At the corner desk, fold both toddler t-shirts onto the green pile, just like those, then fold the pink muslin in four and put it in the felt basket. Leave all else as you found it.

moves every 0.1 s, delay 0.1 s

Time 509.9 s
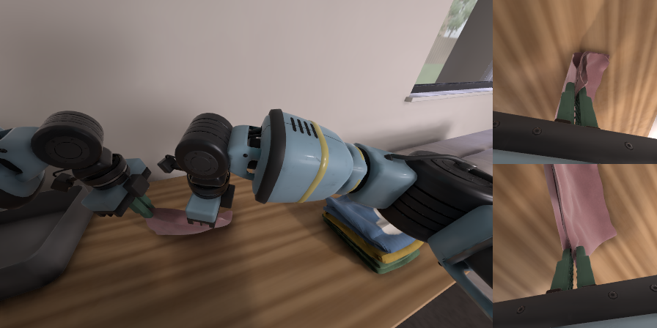C530 R476576319487596526511476596007e558536295 L438574322514596523508476597004e370538265 E500530

R499467523511502502500 L499467526511501501500
R499468525511502502500 L499468528512501501500
R499470526511502502500e497481496 L499470529512501501500
R500471527512503502500 L500472529511501501500
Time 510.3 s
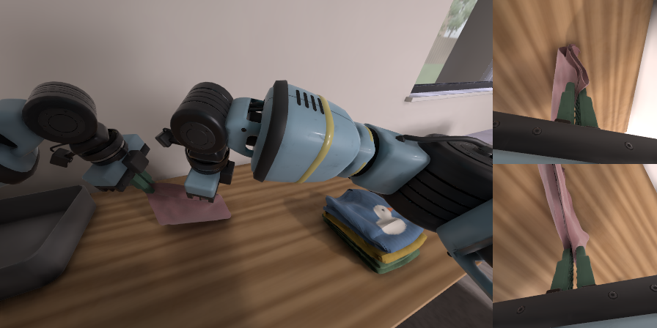C530 R475562330486590541515461591007e557527293 L438560334514591539510460591004e373532267 E500530

R501473527512503502500 L500473530511501501500
R501476527511502501500 L501475530512501500500
R500478528511502501500 L501478531512501500500e508493506
R501479529512502502495 L501479532512501501500
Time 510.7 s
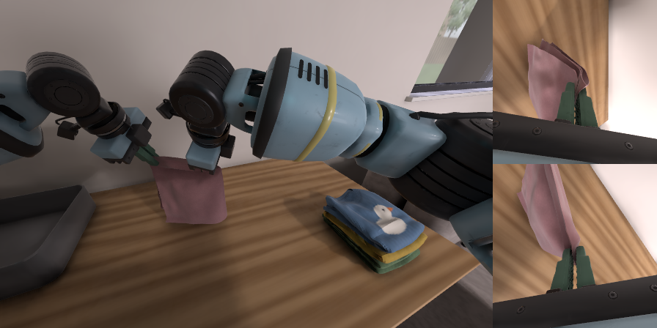C530 R475551340485582555519448583007e556523292 L438550346514585551511448584004e376530270 E500530

R502481529511502503500 L501481532511500502500
R503484530509502503500 L502483532509500503500
R502484531509502504500 L503484533509501503500
R503484531509502504500 L503484534509501503500
